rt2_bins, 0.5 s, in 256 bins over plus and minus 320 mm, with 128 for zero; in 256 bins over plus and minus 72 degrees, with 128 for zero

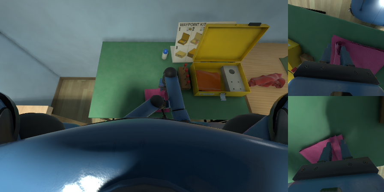R 448 -152 39, -1 1 -100, -15 -99 -1, 30. L 308 -156 40, 12 -39 -91, -1 92 -39, 30. Base. Head 0 69. Camera 86 0 834, 36 0 -93, 0 -100 0

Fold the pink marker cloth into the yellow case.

0 128 150 137 129 128 134 139 127 149 137 142 121 128 135 128 128 128 128 128
